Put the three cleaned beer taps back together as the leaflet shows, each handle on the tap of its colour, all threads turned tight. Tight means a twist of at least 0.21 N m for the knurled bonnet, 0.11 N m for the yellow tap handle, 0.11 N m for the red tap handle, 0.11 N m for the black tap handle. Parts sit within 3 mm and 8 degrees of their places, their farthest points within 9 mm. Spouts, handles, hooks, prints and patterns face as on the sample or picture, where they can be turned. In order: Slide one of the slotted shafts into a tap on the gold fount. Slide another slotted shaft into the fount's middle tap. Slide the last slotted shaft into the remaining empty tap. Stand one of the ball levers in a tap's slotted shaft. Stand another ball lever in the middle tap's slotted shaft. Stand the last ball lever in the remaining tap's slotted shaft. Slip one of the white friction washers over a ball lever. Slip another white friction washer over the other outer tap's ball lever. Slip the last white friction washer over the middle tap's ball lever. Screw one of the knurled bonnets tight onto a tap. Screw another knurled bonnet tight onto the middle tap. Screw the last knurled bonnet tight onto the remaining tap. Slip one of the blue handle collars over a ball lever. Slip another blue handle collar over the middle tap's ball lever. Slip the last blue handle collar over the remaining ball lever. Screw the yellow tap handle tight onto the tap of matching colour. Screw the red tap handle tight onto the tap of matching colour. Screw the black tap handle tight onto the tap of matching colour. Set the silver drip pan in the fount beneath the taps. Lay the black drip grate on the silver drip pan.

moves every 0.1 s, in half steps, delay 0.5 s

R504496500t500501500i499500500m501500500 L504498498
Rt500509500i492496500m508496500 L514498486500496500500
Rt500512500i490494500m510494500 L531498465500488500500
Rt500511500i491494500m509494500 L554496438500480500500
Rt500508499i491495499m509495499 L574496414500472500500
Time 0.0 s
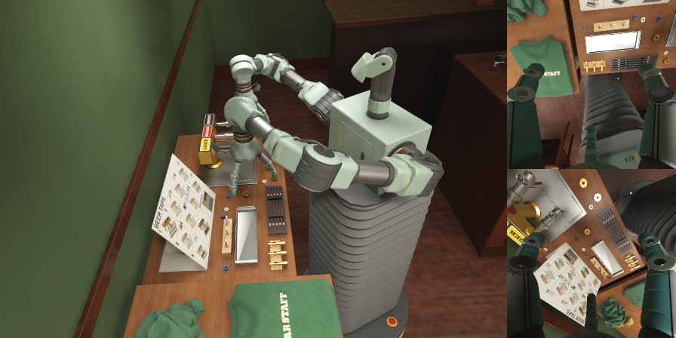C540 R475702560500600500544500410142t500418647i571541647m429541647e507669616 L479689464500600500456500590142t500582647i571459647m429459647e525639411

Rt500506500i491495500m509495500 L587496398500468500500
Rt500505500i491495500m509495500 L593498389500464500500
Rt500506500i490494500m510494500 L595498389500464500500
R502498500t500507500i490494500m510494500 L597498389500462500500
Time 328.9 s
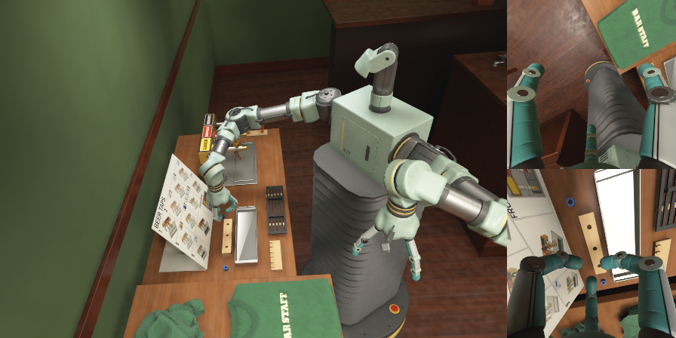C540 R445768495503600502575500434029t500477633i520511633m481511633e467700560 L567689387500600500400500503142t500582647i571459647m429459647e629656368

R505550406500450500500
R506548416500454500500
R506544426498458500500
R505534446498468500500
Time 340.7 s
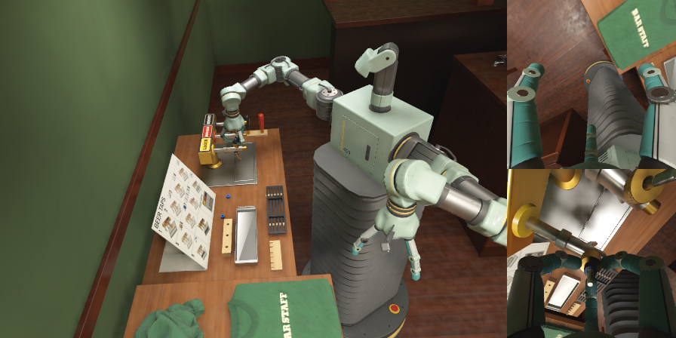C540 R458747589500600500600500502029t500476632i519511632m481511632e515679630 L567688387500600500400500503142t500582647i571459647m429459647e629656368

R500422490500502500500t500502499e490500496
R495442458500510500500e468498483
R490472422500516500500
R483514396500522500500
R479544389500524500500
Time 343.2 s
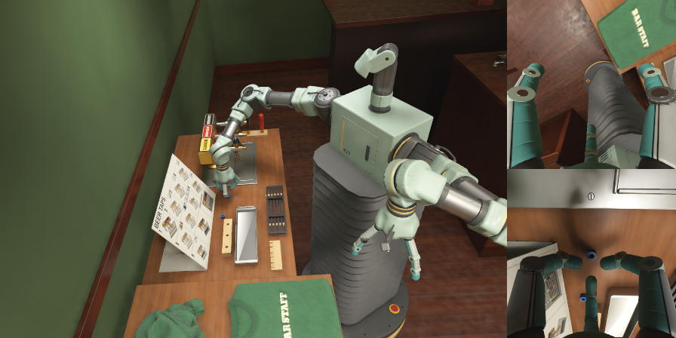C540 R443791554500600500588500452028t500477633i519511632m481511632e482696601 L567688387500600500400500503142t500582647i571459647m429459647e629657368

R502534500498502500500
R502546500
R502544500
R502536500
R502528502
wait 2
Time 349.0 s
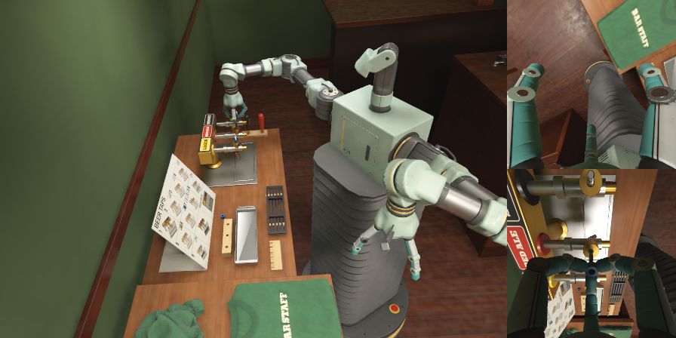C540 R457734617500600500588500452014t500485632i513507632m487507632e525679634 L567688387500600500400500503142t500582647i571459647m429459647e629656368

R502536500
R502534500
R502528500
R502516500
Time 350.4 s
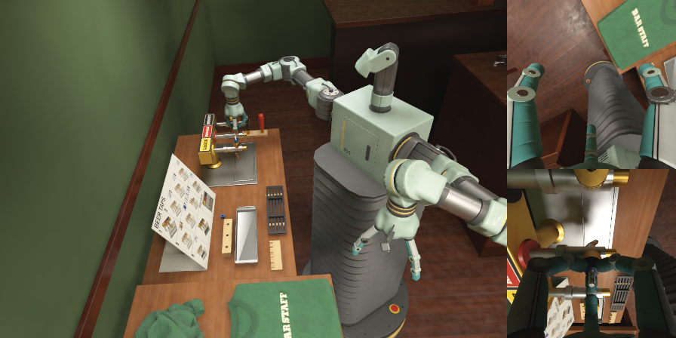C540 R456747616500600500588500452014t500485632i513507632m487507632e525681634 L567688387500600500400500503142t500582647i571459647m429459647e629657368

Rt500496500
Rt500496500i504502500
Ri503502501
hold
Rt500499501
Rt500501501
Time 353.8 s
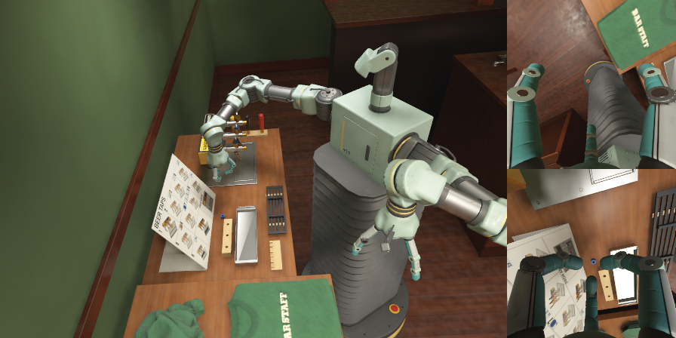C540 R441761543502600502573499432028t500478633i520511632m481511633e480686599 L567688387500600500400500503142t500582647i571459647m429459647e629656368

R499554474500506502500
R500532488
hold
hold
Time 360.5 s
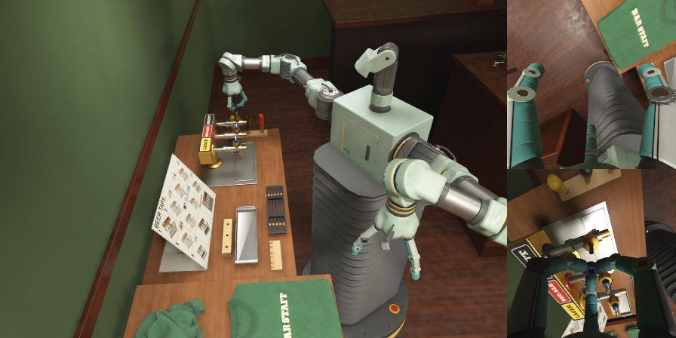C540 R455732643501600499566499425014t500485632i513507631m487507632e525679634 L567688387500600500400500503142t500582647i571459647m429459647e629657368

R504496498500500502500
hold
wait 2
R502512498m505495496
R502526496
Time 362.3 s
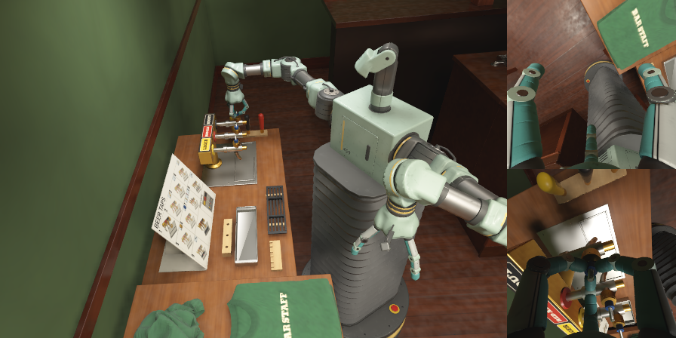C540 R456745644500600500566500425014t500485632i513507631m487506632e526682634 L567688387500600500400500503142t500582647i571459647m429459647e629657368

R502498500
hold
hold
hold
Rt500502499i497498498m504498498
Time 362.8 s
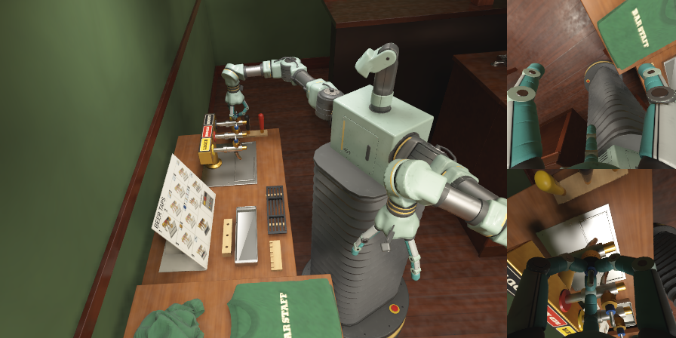C540 R456746644500600500566500425014t500485632i513507631m487506632e526683634 L567688387500600500400500503142t500582647i571459647m429459647e629657368

Rt500501500i499500500m501500500
Rt500499500i501501500m499500500
Rt500497500i502501500m498501500
Rt500496500i503501500m497502500
Rt500496500i504502500m496502500
hold
Rm497502500
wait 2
Ri500501501
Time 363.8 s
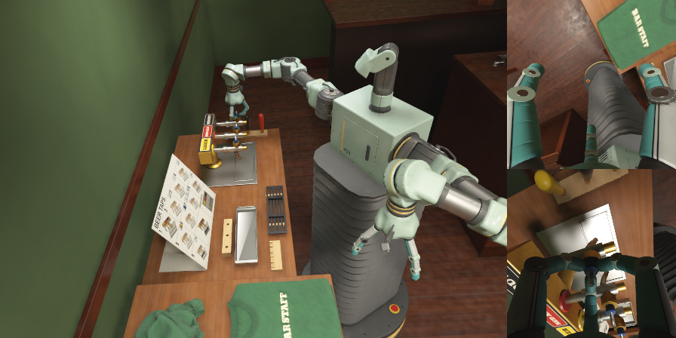C540 R456746644500600500566500425019t500482632i515508631m485507632e526683634 L567688387500600500400500503142t500582647i571459647m429459647e629657368

Rt500499501m499501501
hold
hold
R504476500i501501500m500501500e498486500
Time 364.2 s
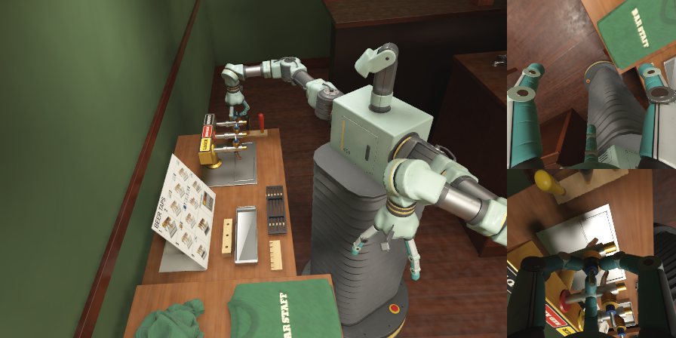C540 R456746644500600500566500425025t500479632i518510631m482509632e525683634 L567688387500600500400500503142t500582647i571459647m429459647e629657368

R504456498
R502438498
R504434498
R502440498
R502450498
R502468500
hold
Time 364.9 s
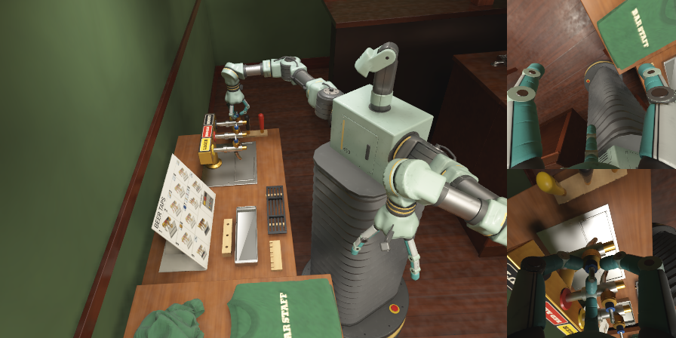C540 R456744644500600500566500425028t500478633i519511632m481511633e526681635 L567688387500600500400500503142t500582647i571459647m429459647e629656368

hold
hold
hold
Rt500498502i502501503m498501502
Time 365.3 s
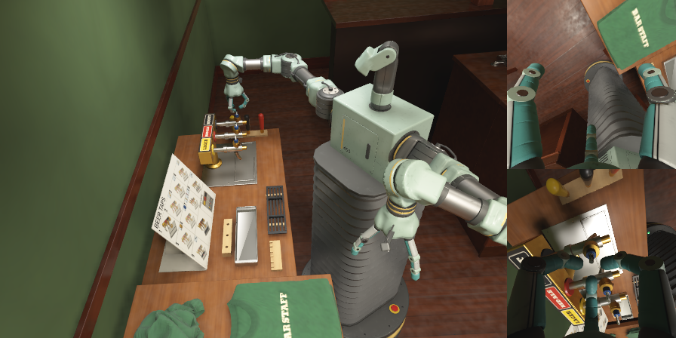C540 R456735644500600500566500425028t500478633i519511632m481511633e526678635 L567688387500600500400500503142t500582647i571459647m429459647e629656368

Rt500485510i513507511m487507510
Rt500465516i531518516m468518516
Rt500451512i544526512m455526512
Rt500456504i539523504m460523504
Rt500472498i524514498
hold
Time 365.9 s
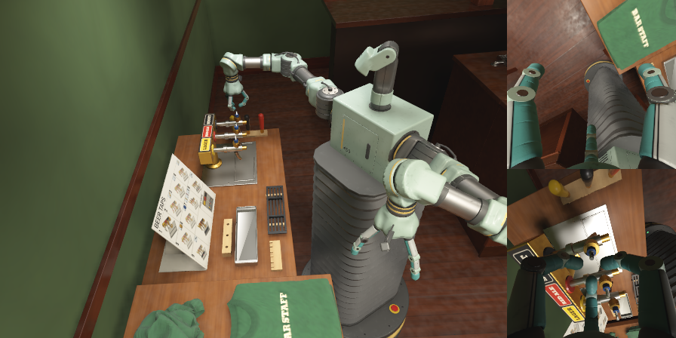C540 R456733644500600500566500425029t500478633i520511633m481511633e526677635 L567688387500600500400500503142t500582647i571459647m429459647e629656368

hold
hold
R504478498
R504460498t500505500i497498500m504498500
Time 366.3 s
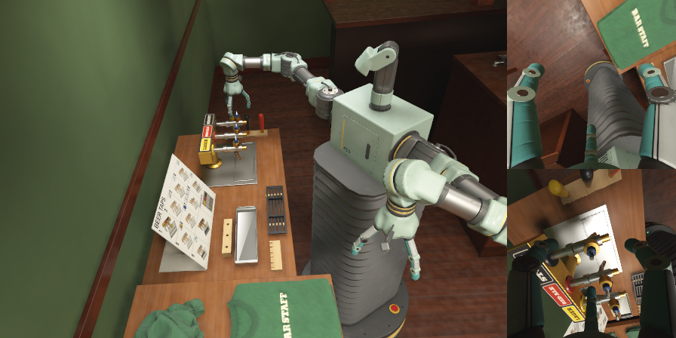C540 R456733644500600500566500425125t500430649i561535649m439535649e526677635 L567688387500600500400500503142t500582647i571459647m429459647e629656368

R504452500t500512500i490494500m510494500
R504458500t500512500
R502470500t500510499i492495499m508495499
Rt500507500i492495499m508496499
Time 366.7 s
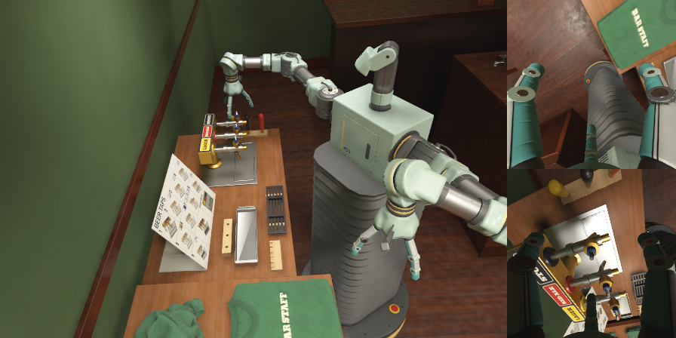C540 R456733644500600500566500425142t500418647i571541647m429541647e526677635 L567688387500600500400500503142t500582647i571459647m429459647e629656368

Rt500505500i491495500m509495500
Rt500505500i490494500m510495500
Rt500506500i490494500m510494500
Rt500507500i490494500m509495500
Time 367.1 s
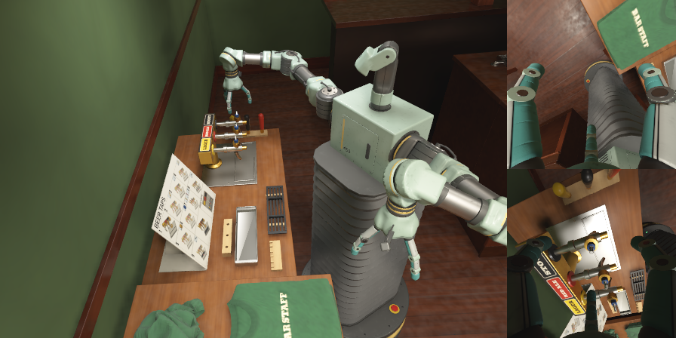C540 R456726644500600500566500425125t500430647i561535647m439535647e526675634 L567688387500600500400500503142t500582647i571459647m429459647e629656368

Rt500508500i490494500m510494500
Rt500508500i490494500m510494500
Rt500508500i490494500m510494500
Rt500508500i489494500m510494500
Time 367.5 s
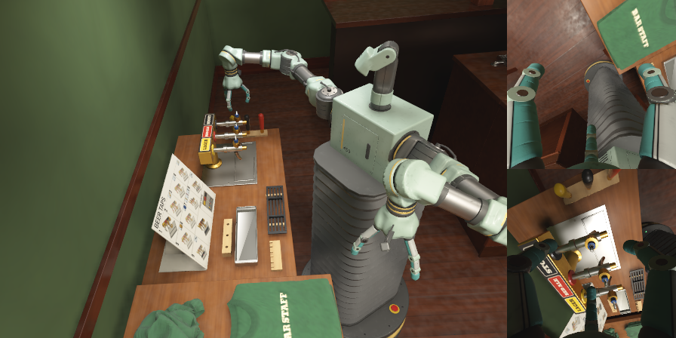C540 R456725644500600500566500425104t500437647i551529647m449529647e525675634 L567688387500600500400500503142t500582647i571459647m429459647e629656368

Rt500509500i489494500m511494500 B495497500
Rt500511500i494497500m510494500 B487490500
R506498502500500500500t500512500i495497500m505497500 B477482500
Rt500512500i497498500m503498500 B467475499
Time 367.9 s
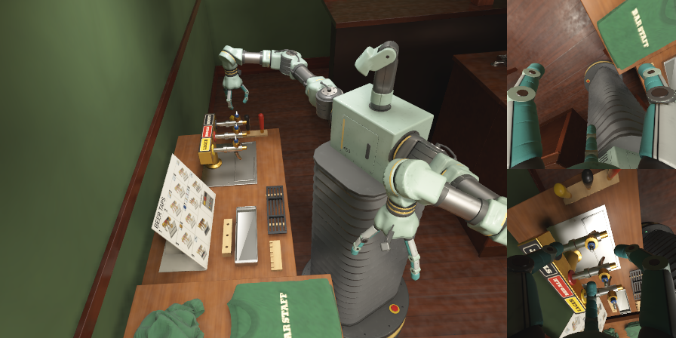C540 R456725644500600500566500425080t500446647i539522647m461523647e525675634 L567688387500600500400500503142t500582647i571459647m429459647e629656368

Rt500501499i497498499m503498499 B459469499
Rt500504499i492496498m507496498 B453464499
Rt500502500i499500500m501500500 B450461500
Rt500506499i497498499m504498499 B449460500
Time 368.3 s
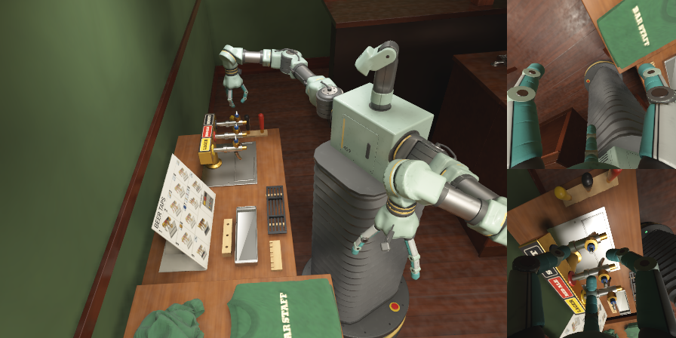C540 R457725646500600501566500425055t500458647i529516647m472516647e526675637 L568689389500600501400500503142t500582647i571459647m429459647e630656371

Rt500501501i503501501m497502501 B450461500
Rt500501500i501500500m499500500 B452464499
Rt500502501i502502501m497502501 B457468499
B464473499
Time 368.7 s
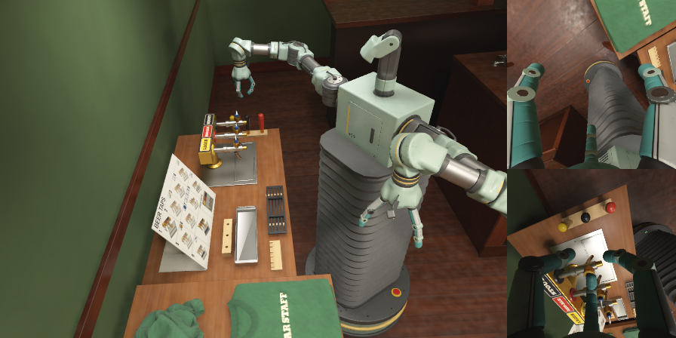C540 R467725670500600500565500424043t500465646i523513646m477513646e535675657 L577688413500600500400500503142t500582647i571459647m429459647e638656390

Rt500502500 B472479500
Ri501500500 B482486500
B492493500
hold
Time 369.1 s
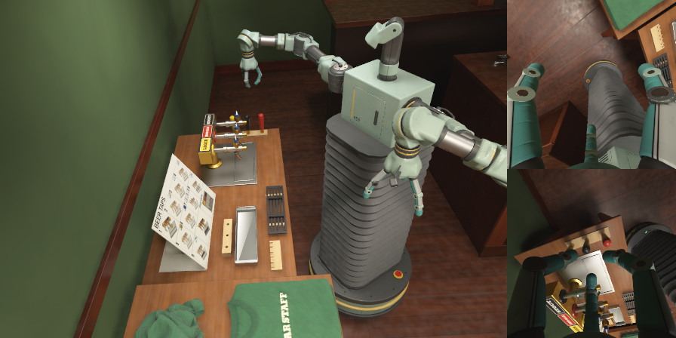C540 R476726695500600500565500424042t500468647i524514646m476514646e544675682 L586688438500600500400500503142t500582647i571459647m429459647e647656415

R496496492
hold
hold
hold
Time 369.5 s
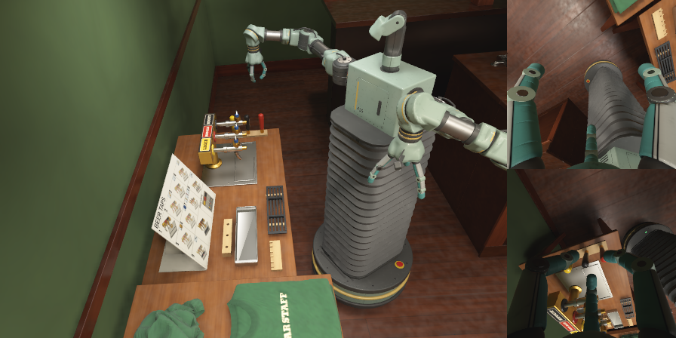C540 R482725708500600499565500424042t500471647i525515647m475515647e550675696 L592688451500600500400500503142t500582647i571459647m429459647e653656430

hold
hold
hold
hold
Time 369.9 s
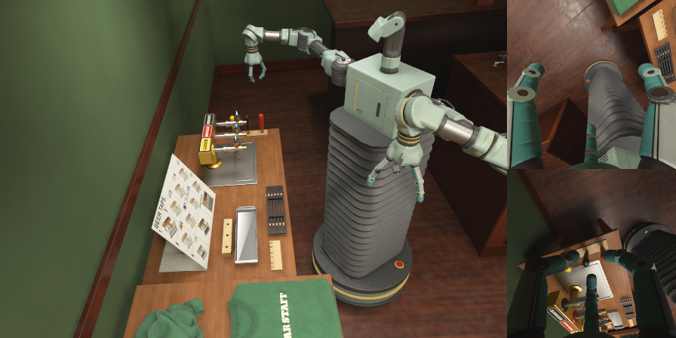C540 R480725706500600500565500424043t500471647i525515647m475515647e550675697 L591689449500600501400500503142t500582647i571459647m429459647e653656430

hold
hold
hold
R496508492500490500500
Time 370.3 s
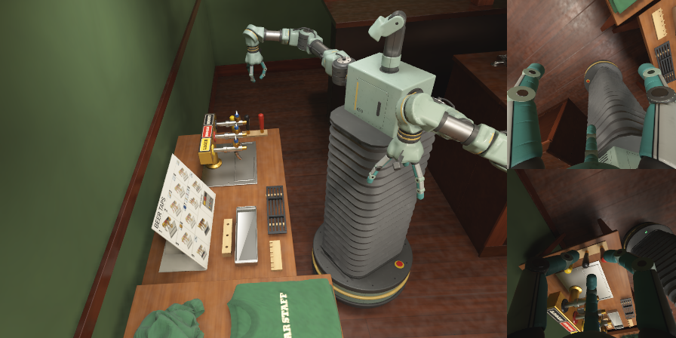C540 R481725707500600500565500424043t500471647i525515647m475515647e550675697 L591688450500600500400500503142t500582647i571459647m429459647e653656430

R486518482500480500500
R471532471500468500500
R461538463500458500500
R455544459500452500500
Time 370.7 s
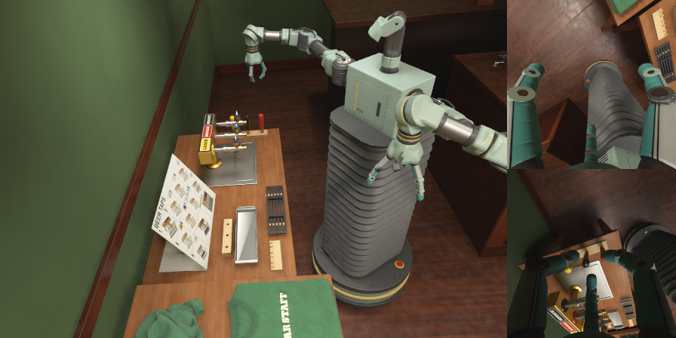C540 R481725707500600500565500424043t500471647i525515647m475515647e550675697 L591688450500600500400500503142t500582647i571459647m429459647e653656430

R453544459500450502500
R451544459500450502500
R451544459500450502500
R449544459500450500500
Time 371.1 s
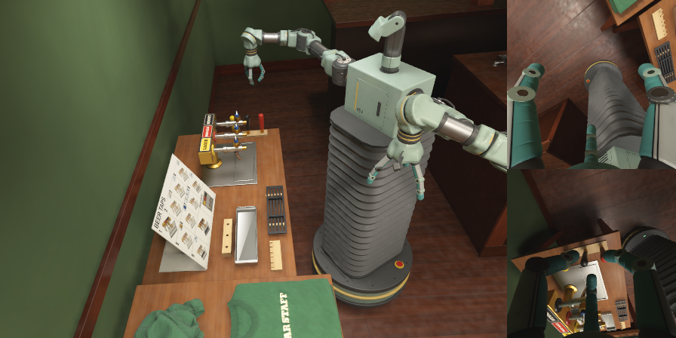C540 R478729704500600500574500432043t500471647i525515647m475515647e548675696 L591688450500600500400500503142t500582647i571459647m429459647e653656430

R449544459500450500500
R447544459500450500500
R447544459500448502500
R449544459500448502500
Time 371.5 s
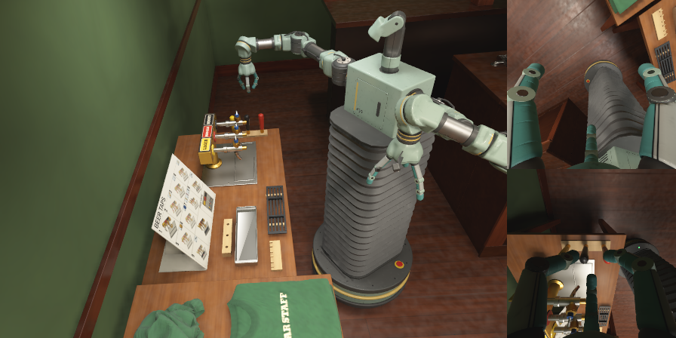C540 R470737697500600500589500455043t500471647i525515647m475515647e541676693 L591688450500600500400500503142t500582647i571459647m429459647e653656430

R449544459500448502500
R449544461500450500500
R449544461500452500500
R455542467500456500500
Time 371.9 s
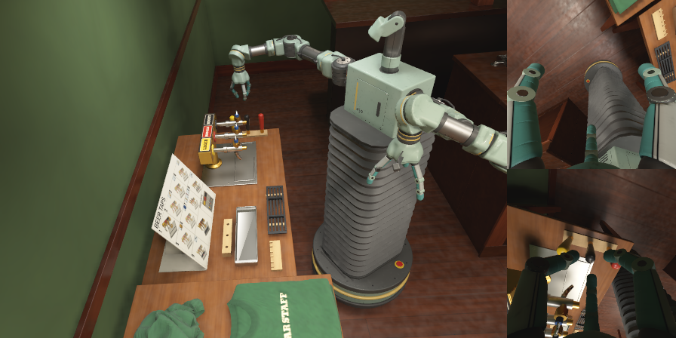C540 R461745691501600500598499482043t500471647i525515647m475515647e532678688 L591688450500600500400500503142t500582647i571459647m429459647e653656430

R463538471500460502500
R475532481500468502500
R486522486500478502500
R494512494500488502500
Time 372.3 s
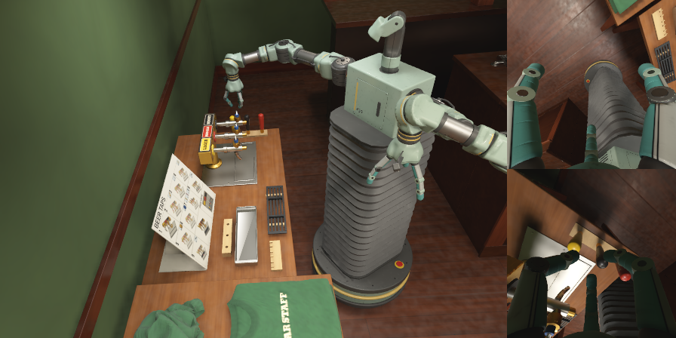C540 R451753683501600500599499515043t500471647i525515647m475515647e520681680 L591688450500600500400500503142t500582647i571459647m429459647e653656430

R498504496
hold
hold
R504496498500500500500
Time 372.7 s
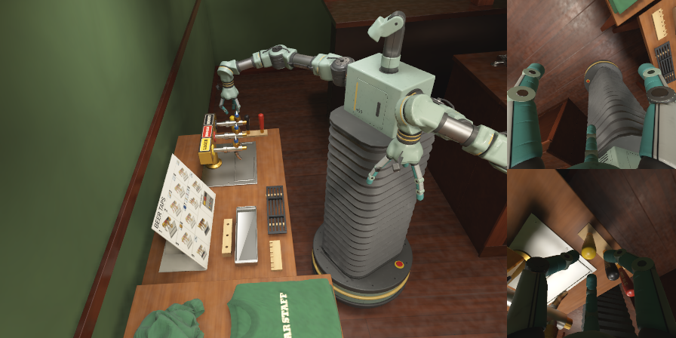C540 R446759680500600500595500532043t500471647i525515647m475515647e515684675 L591688450500600500400500503142t500582647i571459647m429459647e653656430

hold
R504496500
hold
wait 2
R502522498
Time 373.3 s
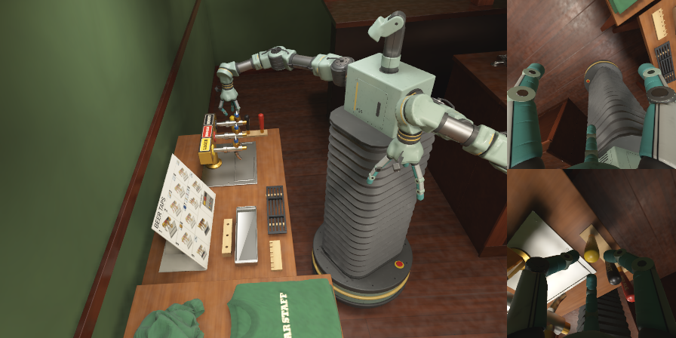C540 R445761679500600500593500536043t500471647i525515647m475515647e514685673 L591688450500600500400500503142t500582647i571459647m429459647e653656430

R504544498
R504558498502500500500
R504556498
R502546498
R502532500
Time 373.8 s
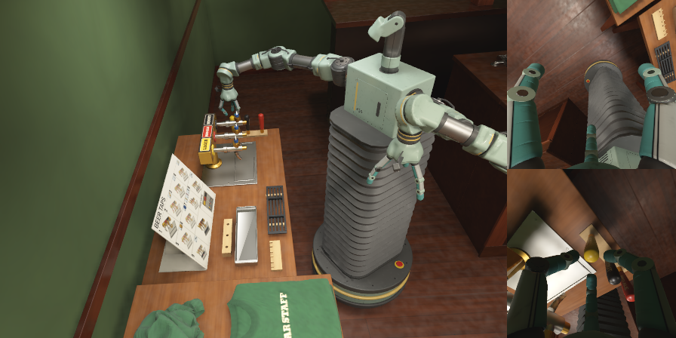C540 R445761679500600500593500536043t500471647i525515647m475515647e514685673 L591688450500600500400500503142t500582647i571459647m429459647e653656430

R502518500
hold
R504500500
Rt500504500i496498500m504497500
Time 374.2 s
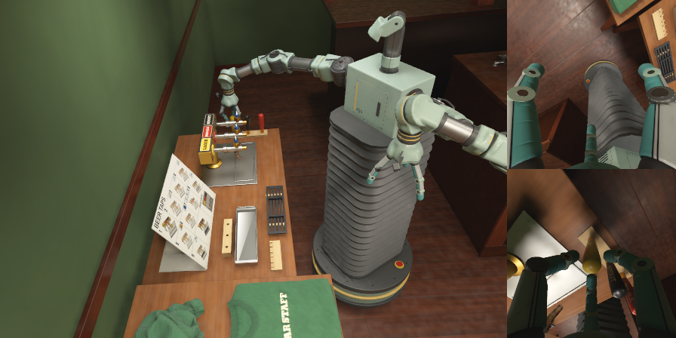C540 R445770679500600500593500536043t500471647i525515647m475515647e512689671 L591688450500600500400500503142t500582647i571459647m429459647e653656430

Rt500505500m505497500
Rt500505500i496498500
Rt500505500i496497500m505497500
Rt500505500i496497500m505497500
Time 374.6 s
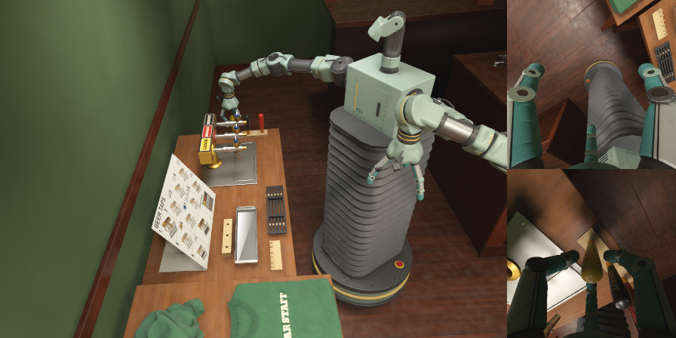C540 R445774679500600500593500536043t500471647i525515647m475515647e511691669 L591688450500600500400500503142t500582647i571459647m429459647e653656430

Rt500505500i496497500m505497500
Rt500505500i495498500m503498500
Rt500503498i496498498m505497497
Rt500507496i490494495m511493494
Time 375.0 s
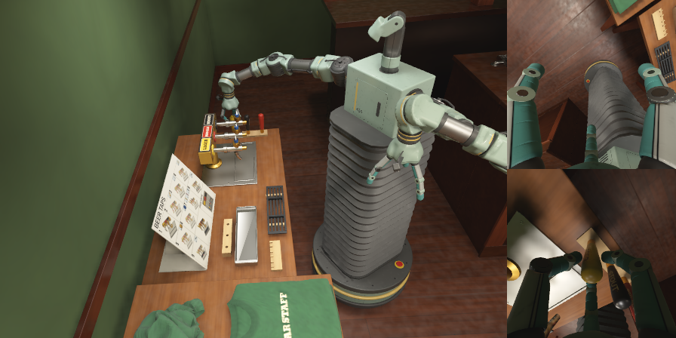C540 R445774679500600500593500536033t500476647i522513647m479512647e511691670 L591688450500600500400500503142t500582647i571459647m429459647e653656430

Rt500512494i484491491m517490490
Rt500513494i483491491m517490491
Rm517491491
Ri484491492
hold
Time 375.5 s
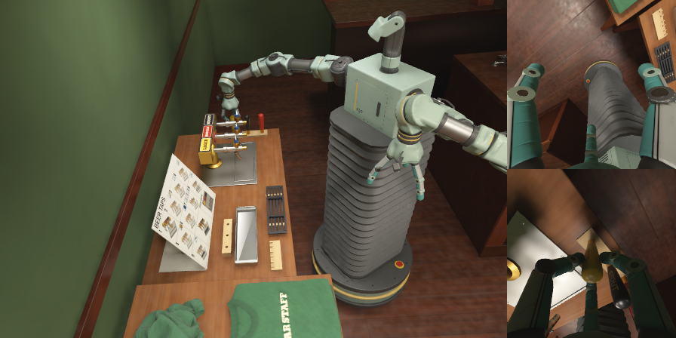C540 R445774679500600500593500536026t500479647i519511647m482510647e511691670 L591688450500600500400500503142t500582647i571459647m429459647e653656430

hold
hold
Rt500508497i489494495m512494495
R504494498
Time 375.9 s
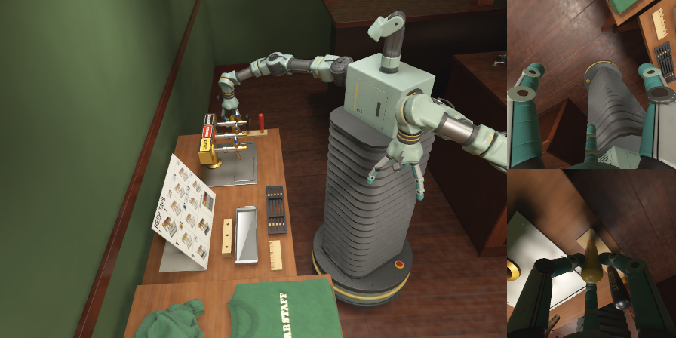C540 R445774679500600500593500536024t500480646i518510646m483510646e511691670 L591688450500600500400500503142t500582647i571459647m429459647e653656430

hold
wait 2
R502476500
R502456500
R502440500
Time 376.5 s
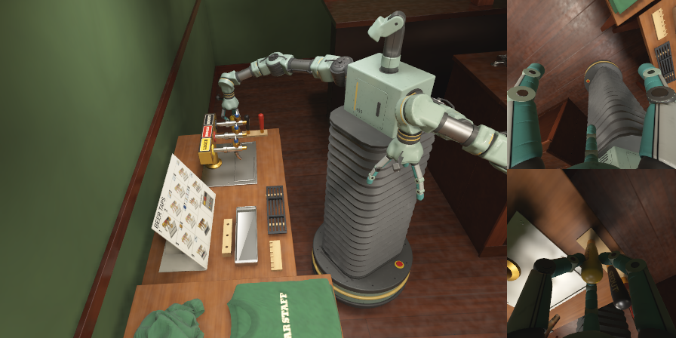C540 R445774679500600500593500536024t500480646i518510646m483510647e511691670 L591688450500600500400500503142t500582647i571459647m429459647e653656430

R504430496
R500412488t500510496i487493494m514493493
R497394476t500511495i486492492m515492492
R493378458t500512495i484491492m517491491e500456506
